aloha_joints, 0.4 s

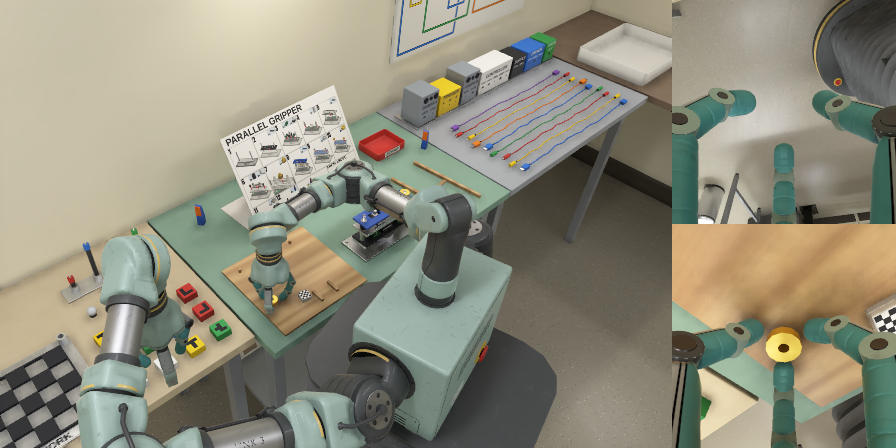R joints 79 24 -84 109 -138 116 45, 443 -61 23, 0 0 -100, -100 -1 0, 36, tips 0 -26 146, 23 13 146, -23 13 146. L joints 140 61 -108 116 -105 131 -83, 353 322 298, 0 0 -100, 0 -100 0, 50, tips 0 33 147, 29 -16 147, -29 -17 146. Torso joints 278. Base. Camera -174 647 1130, 39 -63 -67, -84 -55 3
[2.450, 1.069, -1.878, 2.016, -1.833, 2.295, -1.452, 0.35, 0.000, 0.033, 0.147, 0.029, -0.016, 0.147, -0.029, -0.017, 0.146, 1.384, 0.413, -1.463, 1.902, -2.407, 2.030, 0.784, 0.25, 0.000, -0.026, 0.146, 0.023, 0.013, 0.146, -0.023, 0.013, 0.146, 0.278, 0.000, 0.000, 0.000]

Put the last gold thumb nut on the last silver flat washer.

[2.450, 1.069, -1.878, 2.016, -1.833, 2.295, -1.452, 0.36, 0.000, 0.033, 0.147, 0.029, -0.016, 0.147, -0.029, -0.017, 0.146, 1.384, 0.413, -1.463, 1.902, -2.407, 2.030, 0.784, 0.16, 0.000, -0.019, 0.146, 0.016, 0.009, 0.146, -0.016, 0.009, 0.146, 0.278, 0.000, 0.000, 0.000]
